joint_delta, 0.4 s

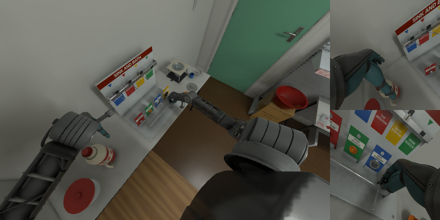R joints -16 31 13 91 46 -35 -18, 469 -485 82, 19 0 -98, 98 0 19, 1, tips 15 39 124, 24 55 126, 6 56 125, -10 40 61. L joints 75 23 -73 109 44 -98 75, 522 -1 422, 0 0 -100, -100 0 0, 96, tips 15 12 123, 21 -106 124, 4 -106 125, -13 -107 122. Torso joints 533. Camera 200 -51 872, 29 -37 -88, -79 -61 0

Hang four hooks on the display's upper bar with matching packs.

R509534535578486407563499t502514495i498492497m500493497r500501497 L500500500499500500500500
